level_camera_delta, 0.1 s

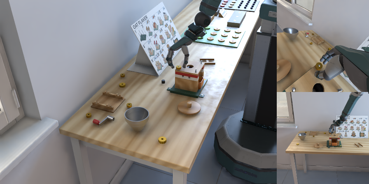R 156 717 1321, -1 94 -35, -100 2 8, 37, tips 15 21 124, 21 73 126, 4 73 125. Base. Camera 849, -3 54 84, 100 5 0

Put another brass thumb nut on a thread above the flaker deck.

R481476505504497501499t500500500i500500500m500500500 B500500500
